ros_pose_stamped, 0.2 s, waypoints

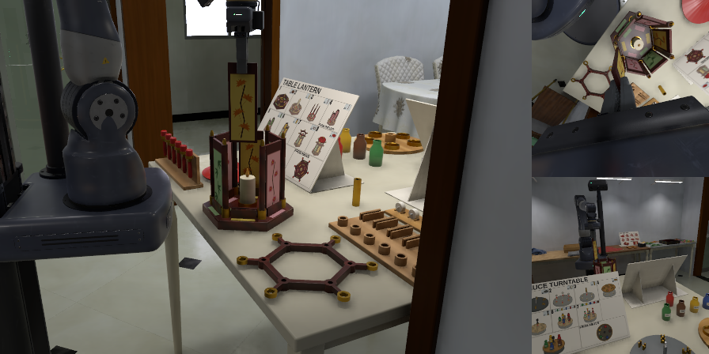R 336 128 370, 1 1 -100, 25 97 1, 5. Base. Camera 216 -892 483, 16 93 -33, 99 -16 1
pose: {position: {x: 0.3363, y: 0.1280, z: 0.3704}, orientation: {x: 0.125, y: 0.992, z: 0.003, w: 0.004}}
gripper: {position: 0.0048}
base: {forward: 0.0000, left: 0.0000, turn_left: 0.000}

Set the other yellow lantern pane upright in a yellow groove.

pose: {position: {x: 0.3364, y: 0.1287, z: 0.3321}, orientation: {x: 0.125, y: 0.992, z: 0.003, w: 0.004}}
gripper: {position: 0.0000}
base: {forward: 0.0002, left: -0.0002, turn_left: 0.000}
